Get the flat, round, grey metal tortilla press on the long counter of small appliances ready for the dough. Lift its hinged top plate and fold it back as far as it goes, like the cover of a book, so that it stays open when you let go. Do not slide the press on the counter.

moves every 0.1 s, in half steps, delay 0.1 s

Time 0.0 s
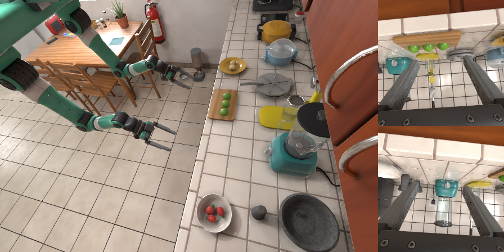C555 R453678349582554480524500597080e345658376 L477678446582554480524500597080e369658472

hold
R500498500
R500492500e500492500 L500502500e498492501
R500482500e500480500 Le496482501
R500470500e500470500 Le493472502
R500464500e500462500 Le493466502
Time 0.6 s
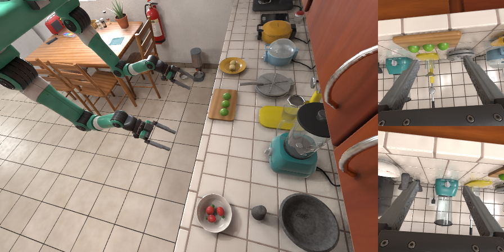C555 R453675349582554480524500597080e345655375 L477678446582554480524500597080e368656473

R500460500e500458500 Le493460502
R500456500e500454500 Le493456502
R500456500e500454500 Le496456501
R500458500e500458500 Le498458501
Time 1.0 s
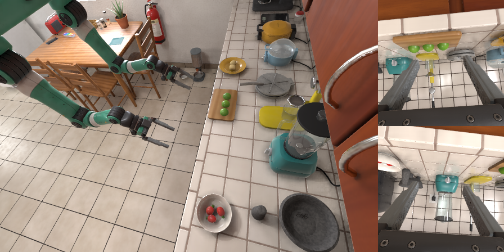C555 R453667349582554480524500597080e345647375 L477678446582554480524500597080e367648473

R500464500e500464500 Le498464499
R500472500e500470500 L500498500e500472500
R500480500e500480500 Le500480500
hold
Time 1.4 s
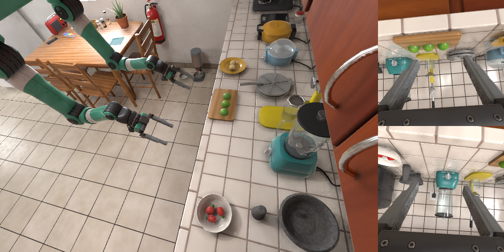C555 R453662349582554480524500597080e345642375 L477678446582554480524500597080e367642473

hold
hold
L498500508500498500500
L495502519500496500500
L488508540499492502500
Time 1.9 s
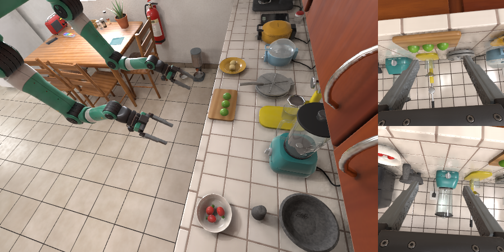C555 R453661349582554480524500597080e345641375 L476678448582554481522500598080e367642473

L483510560501488502500
L474514584501484504500
L465514600501480504500
L453518613501476504500
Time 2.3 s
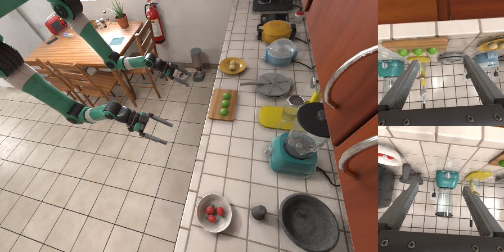C555 R453661349582554480524500597080e345641375 L472680461582556488514500599080e361644476

L446516616501474504500
L440514616501472504500
L434512614501472504500
L427510610501470504500
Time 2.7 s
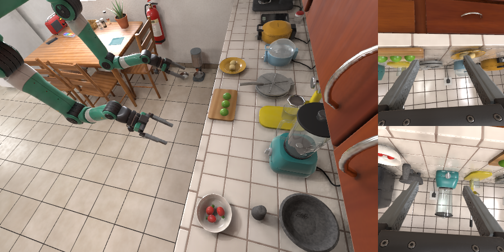C555 R453661349582554480523500597080e345641375 L462683482581558501498501600080e350645479

L420508606500470506500
L413506600500470506500
L408504596500470506500
L401500590500468506500
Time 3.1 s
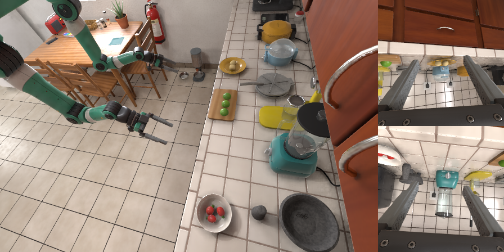C555 R453661349582554480523500597080e345641375 L446684500578561515480501598080e339645477

L397498585500468506500
L391494575500466506500
L387492568500466506500
L385486559498466506500
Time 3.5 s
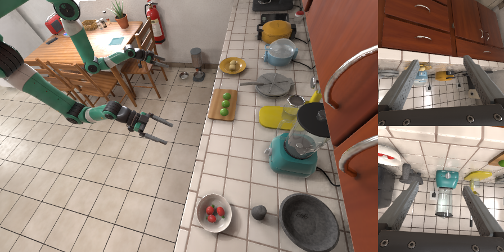C555 R453661349582554480524500597080e345641375 L427683513571564530461500592080e327643471

L388484551498466506500
L401484540498470506500
L419486529499476504500
L443490519499482502500
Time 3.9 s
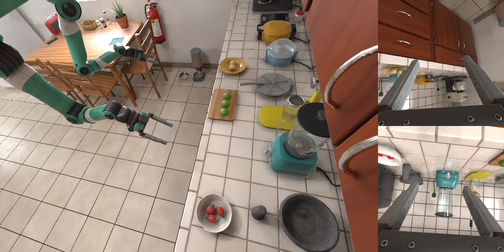C555 R453661349582554480524500597080e345641375 L408680521562567541445500584080e320639461

L462492510499488502500
L482496505
L493498504
hold
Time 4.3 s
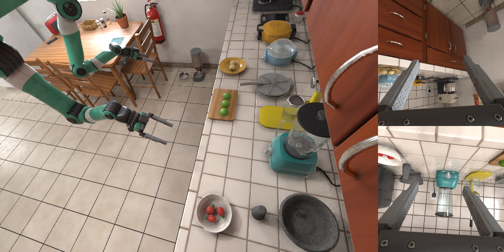C555 R453661349582554480524500597080e345641375 L403679522560567544441500581080e318638458

hold
hold
B502501498
B508503493
B517506486
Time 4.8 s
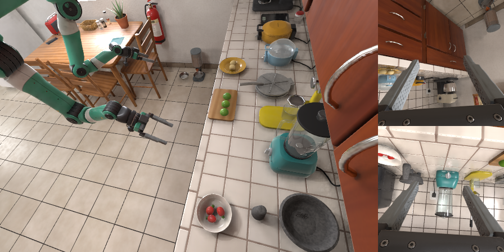C555 R454661349582554480524500597080e346641376 L404679522560567544441500581080e320638459

B527509478
B536511470
B544513463
B552516458
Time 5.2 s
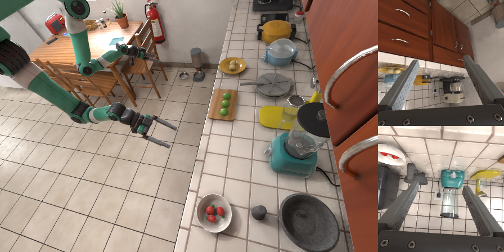C555 R460661342580554474530500595080e356641375 L422679518562567540447500585080e336638460

B558518453
B563519448
L500500498 B567519444
B570520442
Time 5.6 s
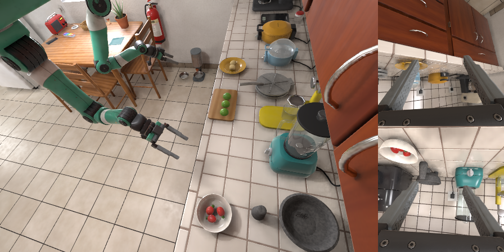C555 R473661323575554462545500589080e374641373 L464679503568567529460500592080e366638460

B571520442
B571520442
B569520443
B566520445
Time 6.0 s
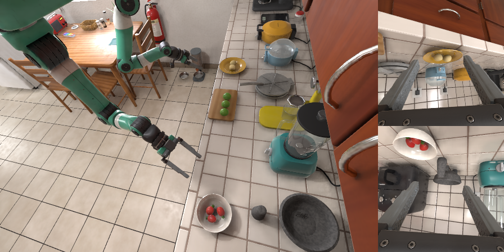C555 R483661305569554452557500582080e394641368 L499679484571567519474500597080e401638455

B562518449
B557517453
B550515458
B543513464
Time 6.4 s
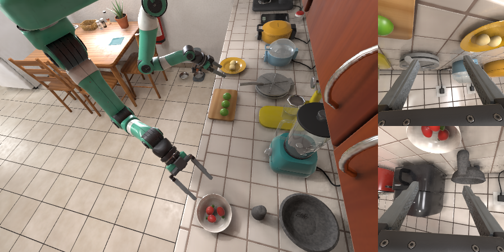C555 R489661285562554442568500573080e410641361 L531679460573567509488500599080e428638446

B534511471
B526509479
B516506487
hold
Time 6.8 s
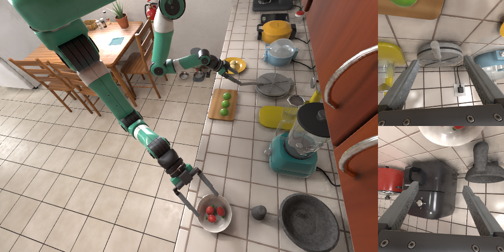C555 R492661274557554438574500567080e417641356 L547679446574567503496500600080e441638440

hold
hold
hold
hold
